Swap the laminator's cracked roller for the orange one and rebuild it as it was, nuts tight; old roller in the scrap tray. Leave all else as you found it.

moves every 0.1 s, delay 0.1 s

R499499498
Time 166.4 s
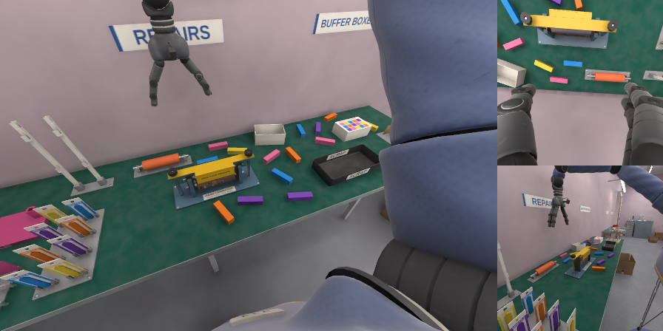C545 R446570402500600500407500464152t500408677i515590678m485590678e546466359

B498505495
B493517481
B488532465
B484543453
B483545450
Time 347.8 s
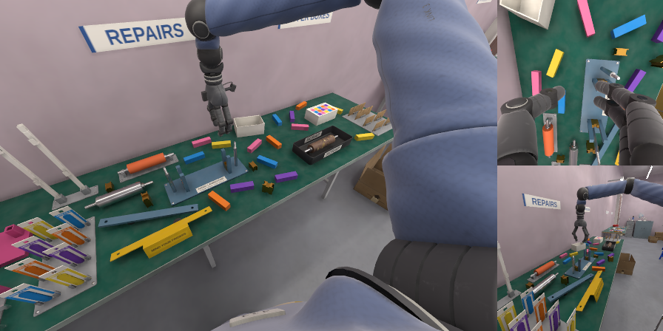C545 R466606408501600499552499415053t500461676i515537678m485537678e564496377

R428494487
R428493486
R429494486
R429495487e433504491
R429495487e430503486
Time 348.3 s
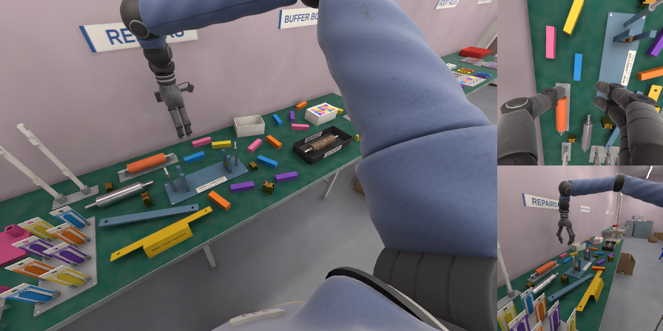C545 R429604402500600499552499415053t500461676i515537678m485537678e529496375

R431498487501501500500e432505483
R437507488e437503479
R448517490501500501500e446508482
R462529492e461520491
R474539495e472530500
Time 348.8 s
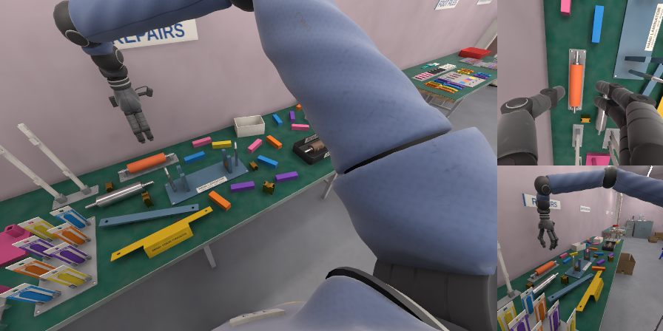C545 R397608396501600499552499415053t500461676i515537678m485537678e499500366

R486545497e483531505
R494544498
R499536498
R500525498
R500512499
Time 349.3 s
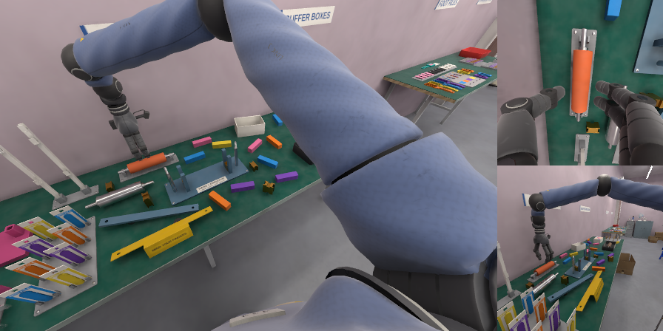C545 R391629395500600500552500415053t500461676i515537678m485537678e493512368

hold
hold
hold
R500499499
hold
hold
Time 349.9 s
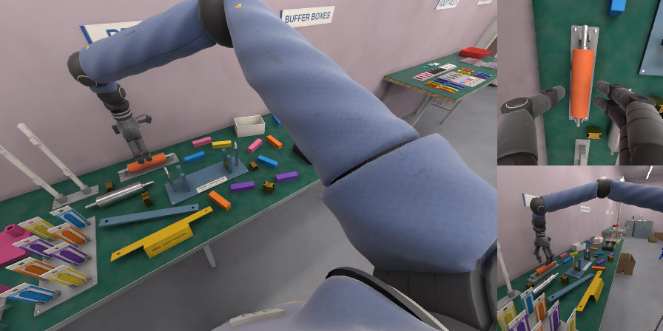C545 R391632395500600500552500415053t500461676i515537678m485537678e494513369

hold
R500506498
R500514497
R500519498
R500518498
R500516498
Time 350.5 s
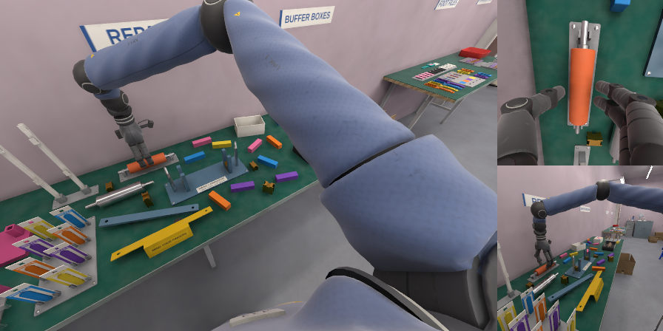C545 R392639395500600500552500415053t500461676i515537678m485537678e493517370

R500514499
R499509499
hold
hold
Rt500504500i500495500m500495500
Rt500511500i500489500m500489500
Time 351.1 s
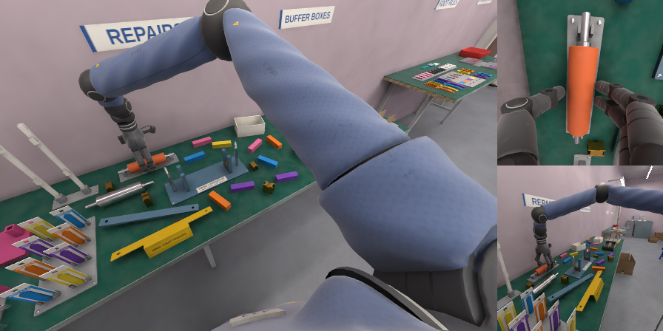C545 R391643395500600500552500415053t500462676i515536678m485537678e493520371

Rt500507499i500494499m500494499
R500499499t500502500i500497500m500497500
Rt500507498i500493498m500493498
Rt500519495i500485496m500485496
Rt500528489i500477492m500477492
Rt500528489i500477492m500477492
Rt500528489i500476492m500476492
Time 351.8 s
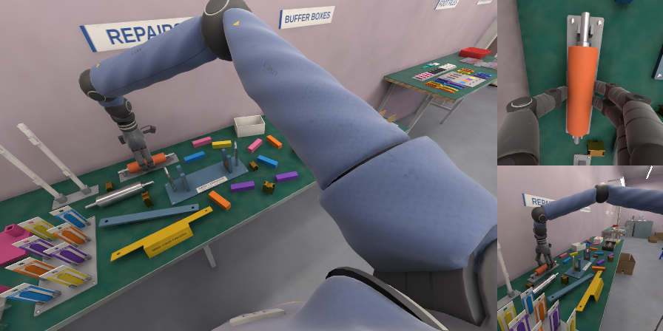C545 R392643395500600500552500415037t500470676i515530678m485529678e493520371

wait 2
R500489499
R500478499
R501469499
R504464497
R513461496
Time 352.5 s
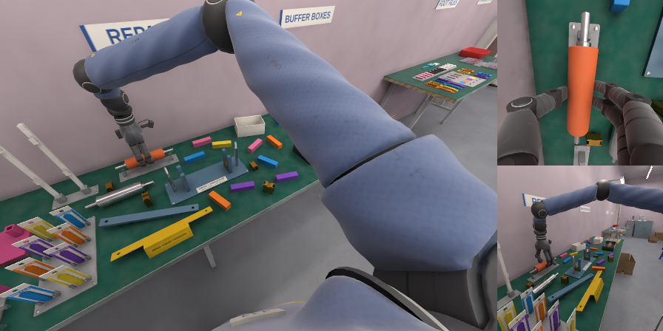C545 R393633394500600500552500415037t500470676i515529678m485529678e495514370

R524462493e523474502
R538468490e538474507
R550474487e550479512
R560477485e559482513
R564477484e563481510
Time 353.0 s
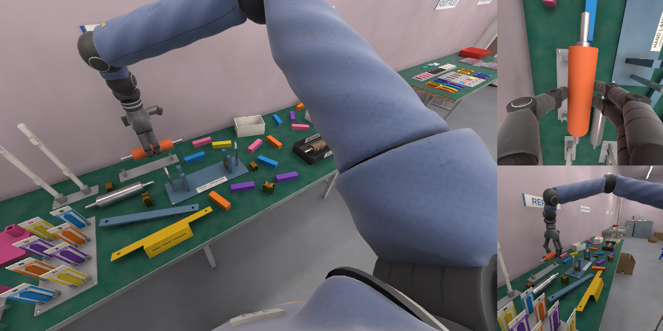C545 R414618390499600501552501415037t500470676i515529678m485529678e518500374

R565477482e563483507
R564476483e562485504
R562479484e560487502
R557482485e555490500
R548492487e545496500
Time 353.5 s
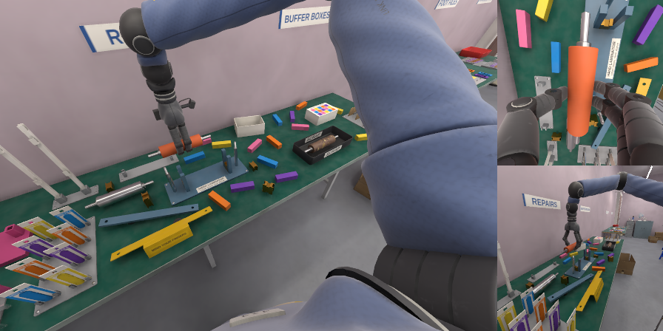C545 R446608382499600501552501415037t500470676i515529678m485529678e551492376

R538504489e534504501
R526516492e522511504
R516523495e512515507
R508523497e503515507
R503519497e500513506
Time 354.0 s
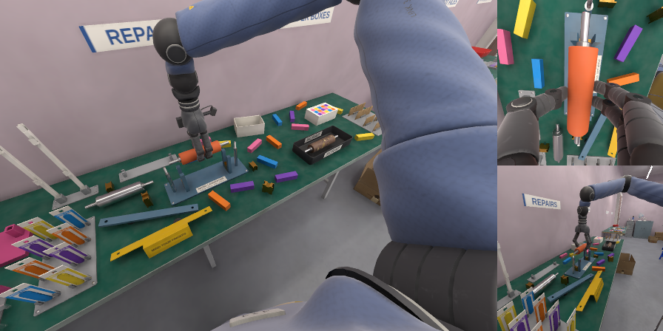C545 R459617378500600500552500415037t500470676i515529678m485529678e562496378

R501509498e501509504
Re501504502
hold
hold
hold
hold
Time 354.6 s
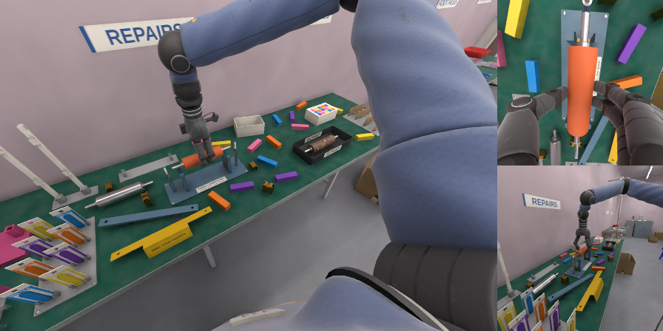C545 R460620378500600500552500415037t500470676i515529678m485529678e562498378

hold
R499505498
R499513497
R500519497
R500520498e496513505
R500522498e495513505
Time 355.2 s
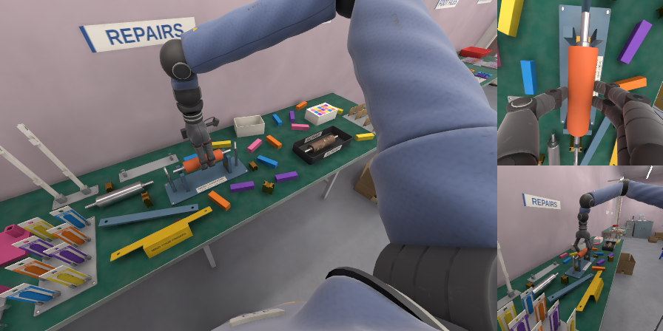C545 R460626378500600500552500415037t500470676i515529678m485529678e560503380

R500522499
R500519499500500500500
R499515499
R499508498
hold
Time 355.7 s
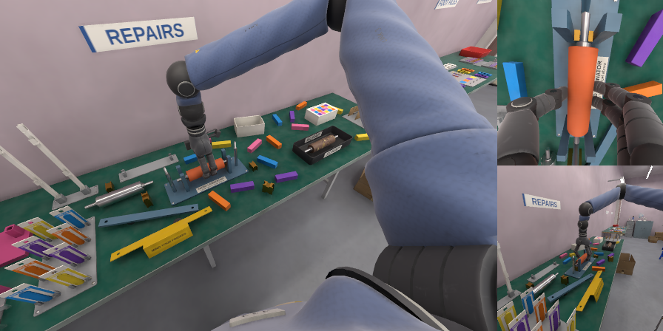C545 R460637378500600500552500415037t500470676i515529678m485529678e558509383

hold
hold
hold
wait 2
R500498499
R500500500
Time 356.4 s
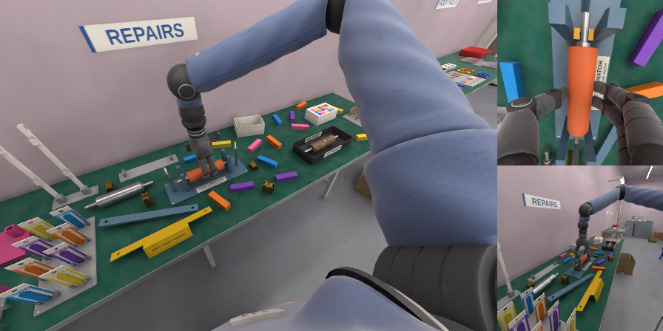C545 R460638378500600500552500415037t500470676i515529678m485529678e558509383

R500502500
R500502499
R500502499
R500502499
R500502499
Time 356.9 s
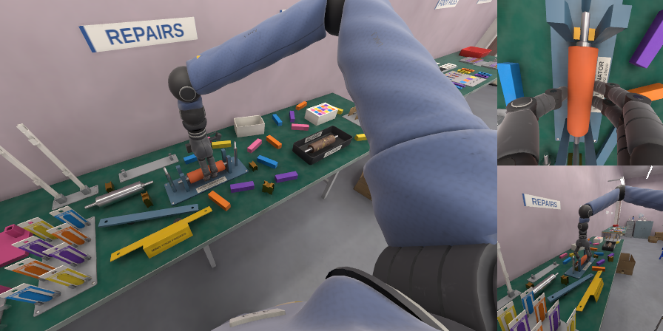C545 R460640378500600500552500415037t500470676i515529678m485529678e558510383

R499501498
R500497499
R500497499
hold
hold
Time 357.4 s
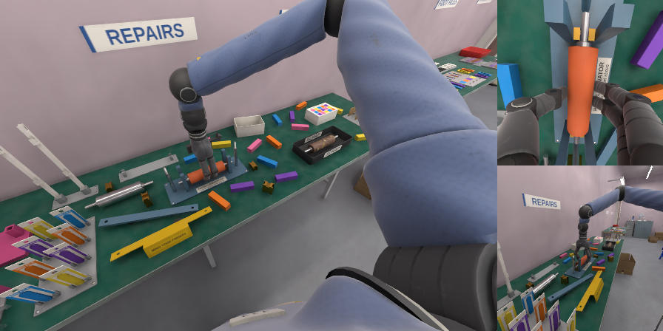C545 R460641378500600500552500415037t500470676i515529678m485529678e558511383

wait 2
R499499499t500519494i500484496m500485496
Rt500504499i500496499m500496499
Rt500499500i500501500m500501500
Rt500498500i500502500m500502500
Rt500497500i500503500m500503500
Rt500495500i500505500m500505500
Rt500494500i500505500m500505500
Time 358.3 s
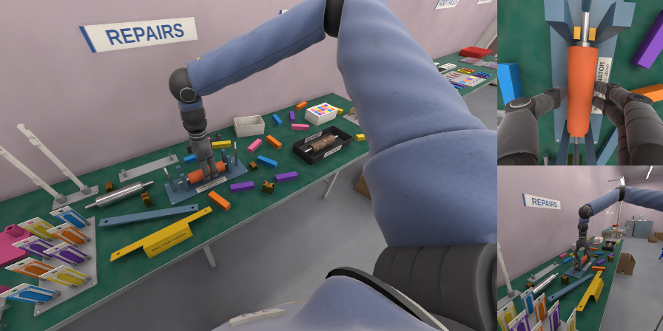C545 R460641378500600500552500415044t500466676i515533678m485533678e558511384

Rt500496500
hold
hold
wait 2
R500488498
R499477499
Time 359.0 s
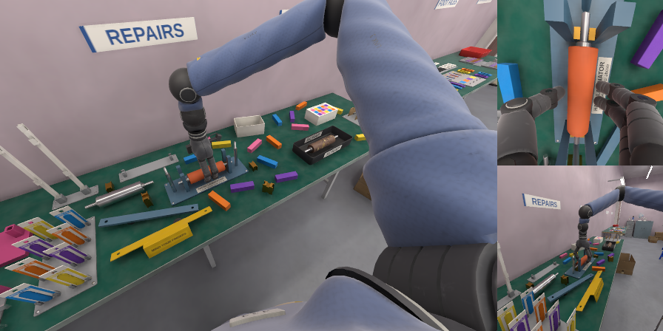C545 R460640378500600500552500415053t500462676i515537678m485537678e559510383

R499468499
R499465499
R498462498499499499500e503479492
R494462496498496499500e498477491
R484463492497489498500
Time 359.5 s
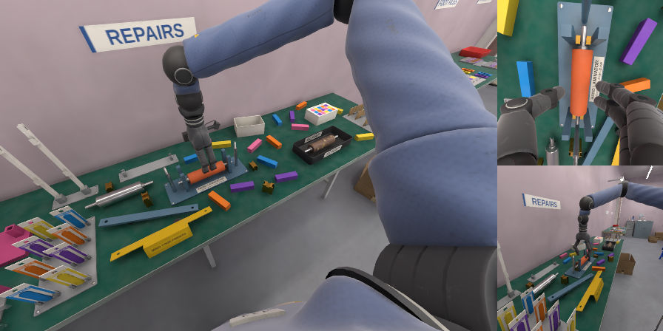C545 R459623378501600499553499415053t500462676i515537678m485537678e561499379

R474466487494481497500t500504500i500495500m500496500
R462474480490471497500t500511500i500488500m500488500
R453480476487463497500t500511500i500488500m500488500
R448484473485460498500t500503499i500497499m500497499e431488486
R448485473483460500500t500501500i500498500m500498500e429489482
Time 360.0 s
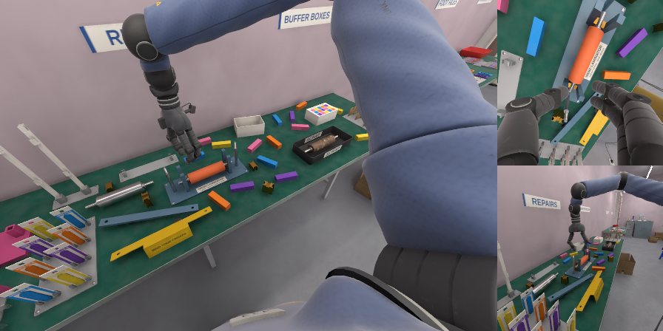C545 R442609369509598485586485451033t500471676i515527678m485527678e535490373

R450487473482461502500t500505499i500496499m500496499e431493480
R451489474482463504500t500516496i500487497m500487497e431495476
R454497475483466506500t500499501i500499500m500499500
R457506477483469506500t500501500i500498500m500498500
R465520481486475506500t500495503i500504502m500504502
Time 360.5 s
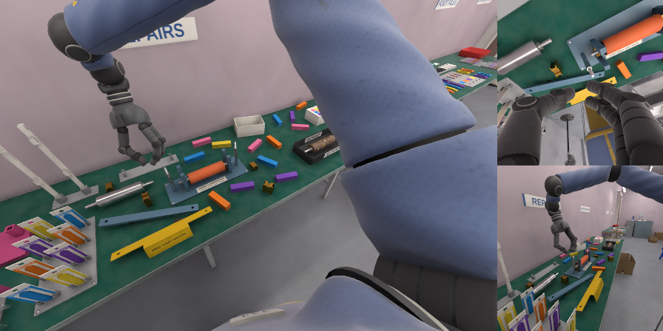C545 R417605355521591464597486520021t500477675i515521677m485521677e500488361

R474532486489482505500
R486540491493489504500
R493544495497495502500t500499500i500501500
R498538497
R500528499500500501500
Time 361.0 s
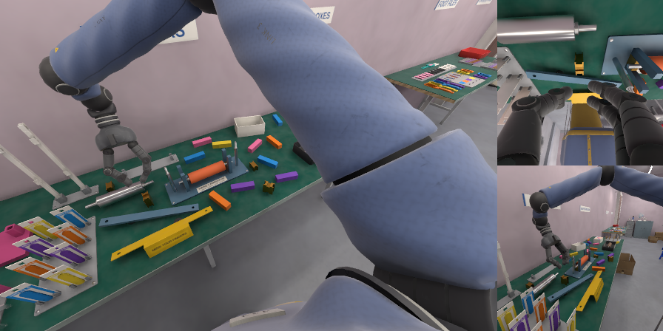C545 R407623350526586456590496544026t500475677i515523678m485523678e486501360

R501515499
hold
hold
hold
hold
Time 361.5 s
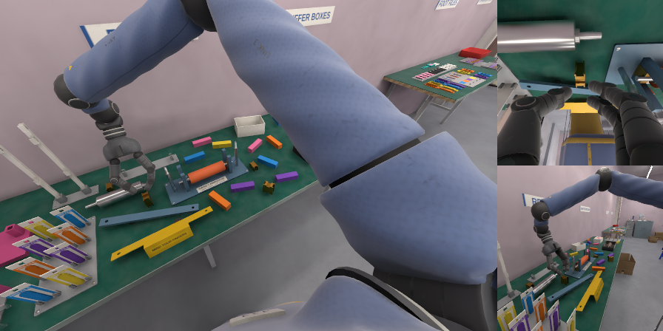C545 R407629350525586456590497544027t500474677i515524678m485523678e487504362

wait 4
R500500499
hold
hold
hold
R500506498
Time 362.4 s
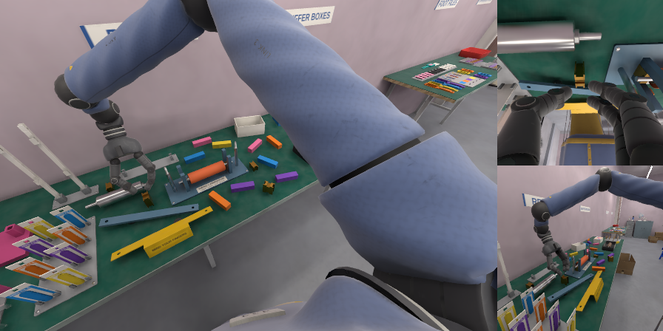C545 R407630350525586456590497544027t500474677i515524678m485523678e487505362

R500514498
R500518498
R499518499
R500517499
R500514499
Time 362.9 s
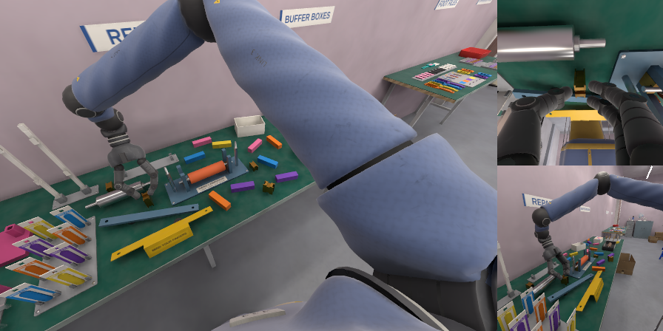C545 R407638350525586456590497544027t500474677i515524678m485523678e486511364

R500508499
hold
hold
Rt500504500i500496500m500496500
Rt500505500i500495500m500495500
Rt500505500i500495500m500495500
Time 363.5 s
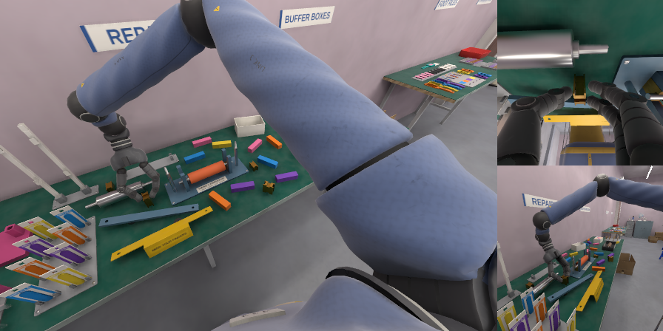C545 R407641350525586456590497544023t500476677i515522678m485522678e485512364

Rt500505500i500495500m500499500
Rt500504498i500498499m500497498
Rt500510496i500494498m500491497
Rt500516493i500489495m500486495
Rt500516493i500488495m500486495
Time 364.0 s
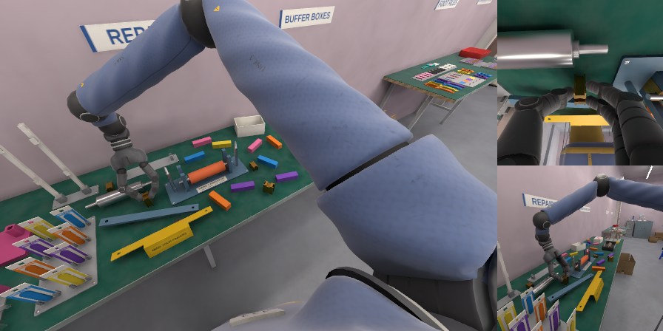C545 R407641350525586456590497544017t500480676i515518678m485520678e485512364

Rt500517493i500488495m500486495
hold
hold
R500487498
R500474499
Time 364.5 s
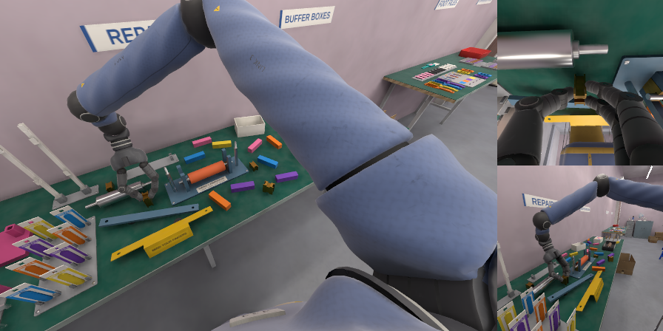C545 R408639349525586456590497544016t500480676i515518677m485519678e486511364

R500456499
R500443500
R503436501
R507436504499500500500
R517445510498500502500
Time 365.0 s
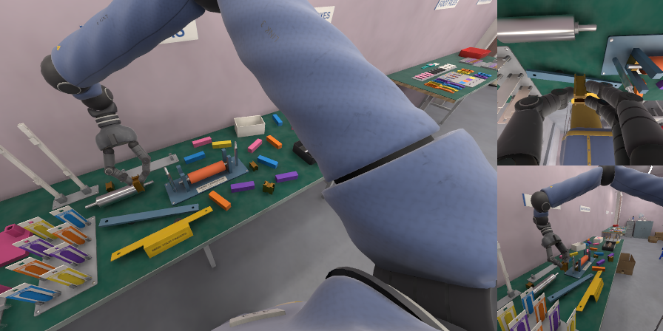C545 R409611351524587456590497544016t500480676i515518677m485519678e491492358

R528459517497500503500
R542475525496500505500
R551488530495500506500
R552498531495500506500
R546505527496500505500
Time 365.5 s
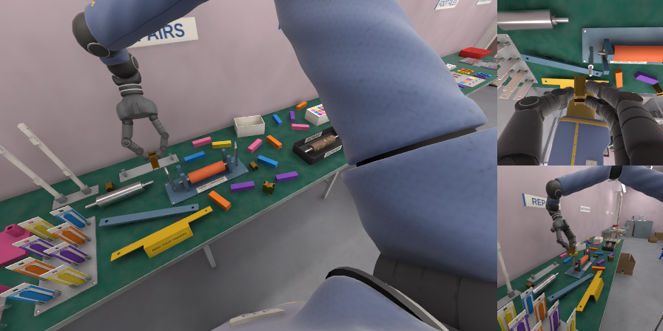C545 R430600364515586451590509544016t500480676i515518677m485519678e518484365

R533516519498499504500
R522525511499499503500
R511526505
R504521502
R500511499
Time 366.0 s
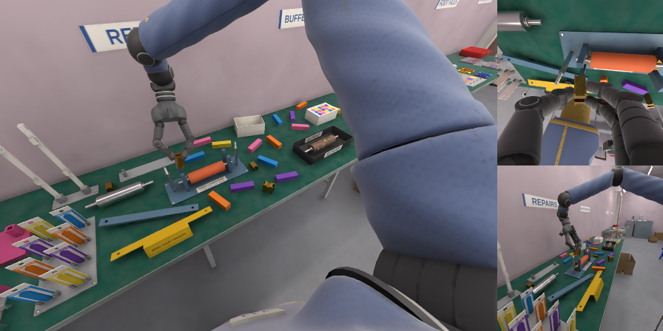C545 R441611370512585448589515544016t500480676i515518677m485519678e528490372

hold
hold
hold
hold
hold
hold
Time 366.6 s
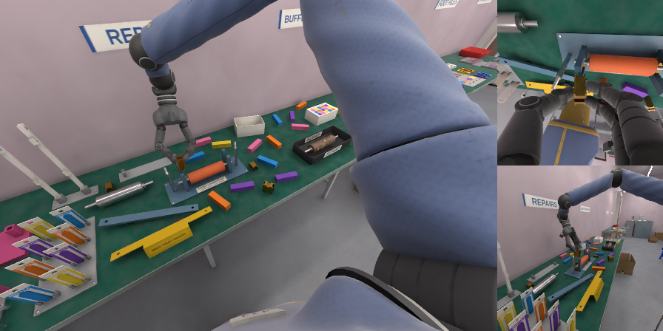C545 R441613370512585449589514544016t500480676i515518677m485519678e528491372

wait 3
R499498498
hold
R499498499
hold
hold
R499500498499500500500
R499502498499499500500
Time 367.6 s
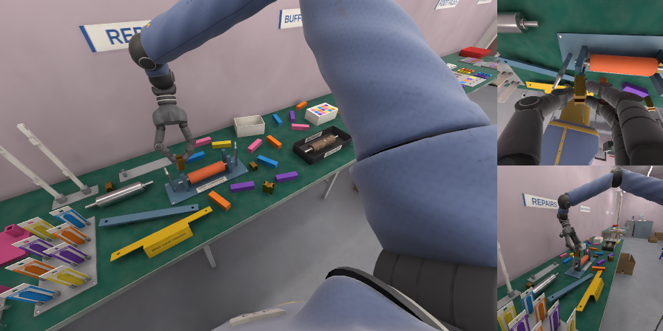C545 R441612370512585449589514544016t500480676i515518677m485519678e528491373

R499503498499498500500
R499503498
R499503498
R499502498
R497500497
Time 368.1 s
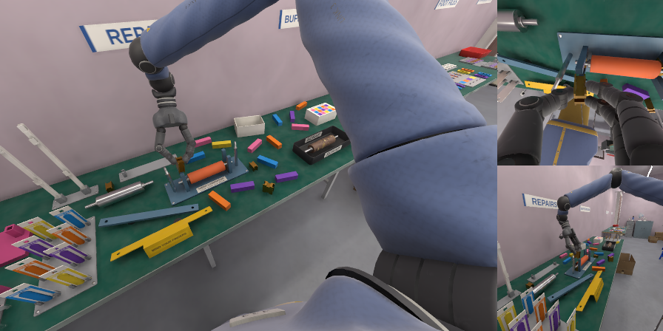C545 R440615369513584448588515545016t500480676i515518677m485519678e527493373

R496499497
R496499497501500498500
R496500497502500497500
R496501496503500495500
R497502497504500492500
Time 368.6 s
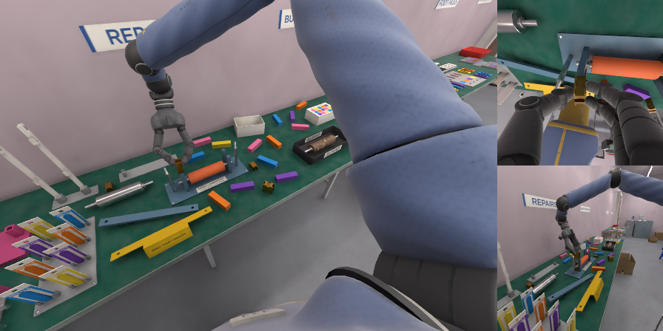C545 R439616369515585449588512546016t500480676i515518677m485519678e521492371

R496503497505500491500
R496503497505499492500
R498503498504499495500
R499503498502500498500
R500502499
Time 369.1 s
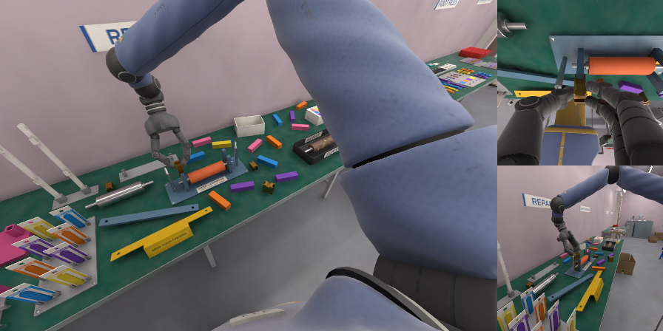C545 R438618368526586456588497547016t500480676i515518677m485519678e510490366

R500501499
hold
hold
hold
R500504499
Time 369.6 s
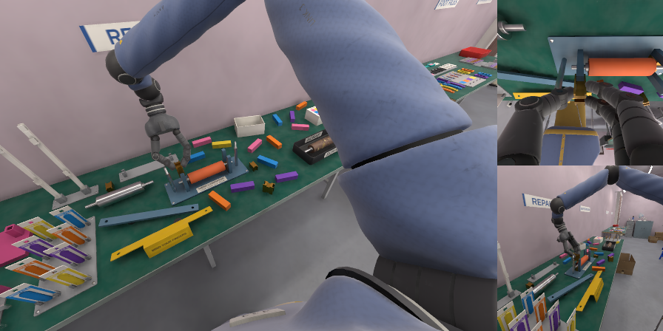C545 R438619368526586456589497546016t500480676i515518677m485519678e510490367

R500511499
R499516499
R499516498
R500514498
R500512498
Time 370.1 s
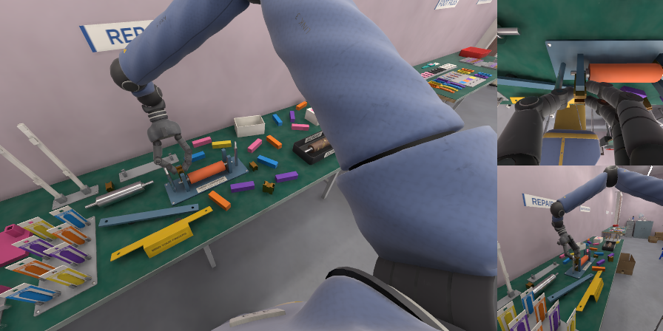C545 R438626368526586455589497546016t500480676i515518677m485519678e509496369

R500509499
R499506499
R499503499
Rt500516494i500488496m500485494
hold
